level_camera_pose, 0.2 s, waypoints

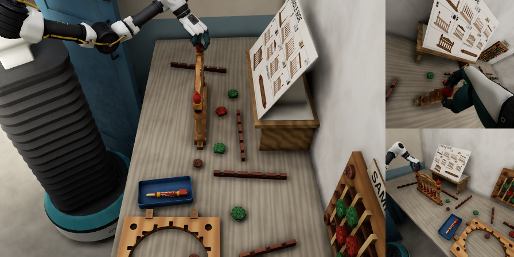R -22 779 1194, 0 100 0, 81 0 -58, 29, tips 16 23 124, 24 67 126, 6 67 125, -10 41 56, -22 41 51. Base. Camera 1024, -5 73 68, 100 6 0
R495695548500600500581500442029t500500500i500500500m500500500r500500500l500500500 B500500500

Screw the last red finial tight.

R494695548500600500599500485031t499499500m500501500l501500500
